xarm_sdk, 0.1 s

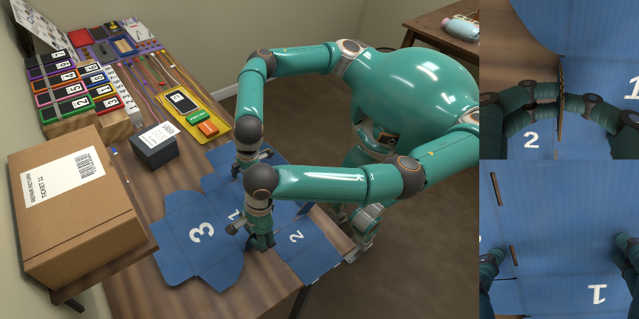R 617 -63 18, 2 0 -100, 0 100 0, 119, tips 0 -69 146, 12 67 146, -12 67 146. L 695 93 42, 3 0 -100, 0 -100 0, 0, tips 0 9 129, 12 -7 130, -12 -6 130. Base. Camera 905 373 739, -35 -57 -75, -84 54 -2
right.set_servo_cartesian([616.7, -62.6, 17.7, 179.7, 1.3, 179.8])
right.set_gripper_position(804)
right.move_thumb(0.0, -69.3, 145.6)
right.move_index(11.5, 66.7, 146.4)
right.move_middle(-11.5, 67.4, 146.2)
left.set_servo_cartesian([694.9, 93.1, 41.6, -179.9, -2.0, 0.0])
left.set_gripper_position(0)
left.move_thumb(0.0, 9.3, 128.9)
left.move_index(11.5, -6.6, 130.2)
left.move_middle(-11.5, -6.5, 130.3)
base.move(0.0, 0.0, 0.0)

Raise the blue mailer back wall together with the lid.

right.set_servo_cartesian([617.3, -62.9, 5.7, 179.7, 4.3, 180.3])
right.set_gripper_position(788)
right.move_thumb(0.0, -65.3, 146.9)
right.move_index(11.5, 69.8, 145.7)
right.move_middle(-11.5, 67.5, 146.1)
left.set_servo_cartesian([684.9, 93.4, 50.2, -180.2, -6.5, 0.0])
left.set_gripper_position(4)
left.move_thumb(0.0, 1.4, 124.0)
left.move_index(11.5, 0.3, 126.4)
left.move_middle(-11.5, 1.4, 126.4)
base.move(-0.1, 0.0, 0.0)
